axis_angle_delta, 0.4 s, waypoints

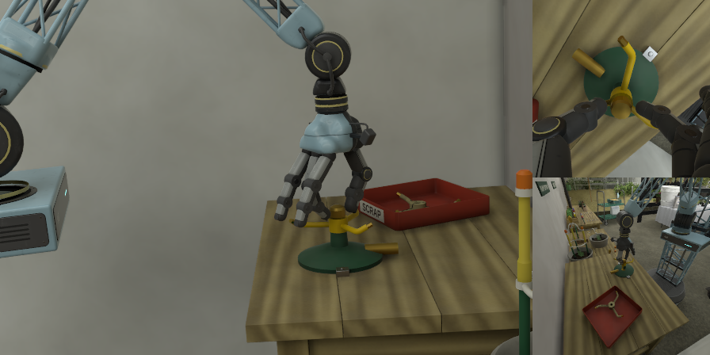R 677 -54 107, 0 0 -100, -93 -38 0, 39, tips 0 -32 175, 30 108 169, 0 30 178, -30 108 169. Camera 309 -1335 466, 18 96 -22, 98 -20 -8

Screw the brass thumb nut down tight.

position: 0.0 0.0 0.0; rotation: 0.01 0.00 1.00 44.7; gripper: 4.0; thumb: 0.0 -0.1 0.0; index: 0.0 1.6 -1.2; middle: 0.0 0.0 0.1; ring: 0.0 1.6 -1.2
